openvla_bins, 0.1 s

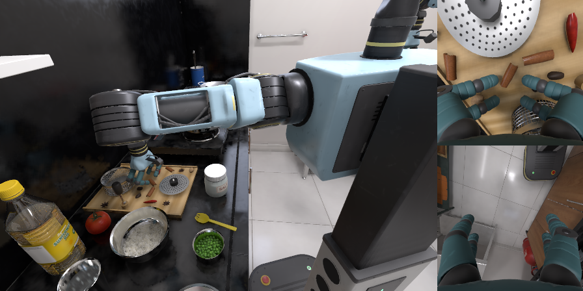R 658 -285 757, 5 84 53, -97 16 -16, 112, tips 19 -66 131, 19 66 131, -19 66 131, -19 -66 131. L -269 136 772, 5 84 54, -43 51 -75, 30, tips 19 23 109, 19 -23 109, -19 -24 109, -19 23 109. Base. Camera 535, -5 -84 -54

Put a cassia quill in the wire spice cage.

128 128 128 128 128 128 255 128 128 128 128 128 128 128 128 128 128 128 128 128 132 130 128 128 128 69 128 128 128 128 128 128 128 128 128 128 128 128 128 128 128
